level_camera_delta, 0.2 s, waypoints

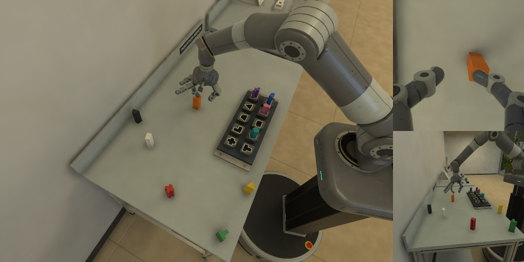R 64 798 692, 1 100 0, -95 1 31, 41, tips 0 -33 176, 30 123 158, 0 31 178, -30 125 157. Base. Camera 927, 3 85 52, 100 -3 0

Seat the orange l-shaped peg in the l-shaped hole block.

R468506525500517501499t500500500i500502498m500500500r500500500 B500500500
